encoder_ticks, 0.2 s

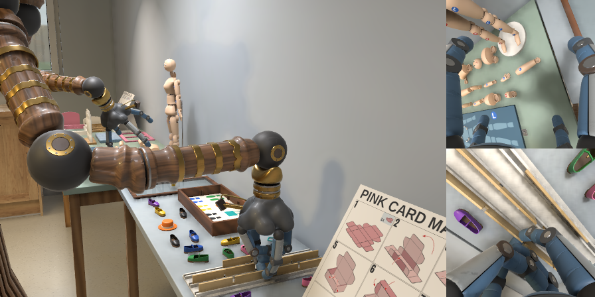R joints 71 46 -81 84 45 -92 4, 638 -503 31, -1 0 -100, 100 8 -1, 0, tips 0 35 115, 9 0 177, 0 -8 139, -9 0 177. L joints 107 69 -129 144 8 -81 165, 447 466 180, 52 35 -78, 45 -89 -10, 195, tips 0 110 179, 110 0 179, 0 -110 179, -110 0 179. Torso joints 459. Base. Camera 278 -1301 500, 30 93 -21, 95 -31 0
2858,2567,1125,3007,2559,996,2093,0,0,35,115,9,0,177,0,-8,139,-9,0,177,3266,2835,580,3689,2139,1123,3926,195,0,110,179,110,0,179,0,-110,179,-110,0,179,459,0,0,2048

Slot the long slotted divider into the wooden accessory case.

2858,2567,1125,3008,2559,995,2094,0,0,34,120,-6,0,167,0,-15,128,6,0,167,3266,2834,580,3689,2139,1123,3926,195,0,110,179,110,0,179,0,-110,179,-110,0,179,459,0,0,2048
